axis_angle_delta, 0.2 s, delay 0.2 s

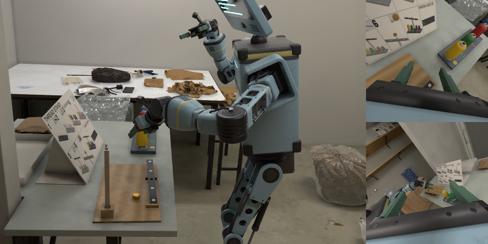R 325 -305 510, 48 87 -13, 77 -48 -41, 110. L 497 253 164, 50 -48 -72, -69 -73 1, 64. Base. Camera 267 1682 724, 3 -94 -33, -100 -5 5

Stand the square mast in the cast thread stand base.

right position: 0.0 0.0 0.0
left position: 0.2 10.5 1.8; rotation: -0.01 -0.04 1.00 15.0
base: 0.0 0.0 0.0
